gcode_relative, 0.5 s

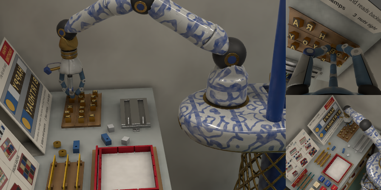R 605 -169 66, 0 0 -100, -4 -100 0, 18, tips 0 -16 146, 15 9 146, -15 8 146. Base. Camera 454 1406 851, -6 -89 -46, -100 8 -2

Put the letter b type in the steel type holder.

G91 G1 X-101.3 Y1.5 Z2.3 A0.4 B0.0 C0.1 S2.6
M100 (thumb) 0.0 1.4 -1.3
M100 (index) -2.1 -1.0 -1.9
M100 (middle) 1.2 -1.1 -1.0
